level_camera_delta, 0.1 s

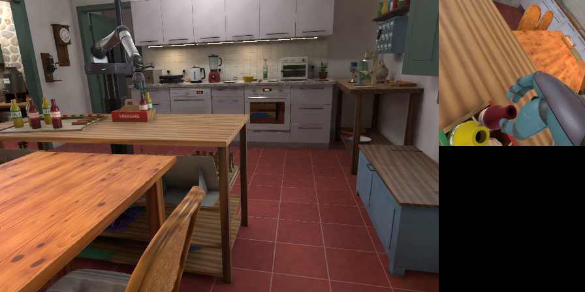R -506 183 1984, -1 100 0, 28 0 -96, 37, tips 15 20 124, 23 72 126, 6 72 125, -10 41 62, -22 40 55. Base. Camera 1190, -1 27 96, 100 4 0

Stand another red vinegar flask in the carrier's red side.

R483465495500500500501t499499500i500500500m500500500r500500503l501499505 B500500500
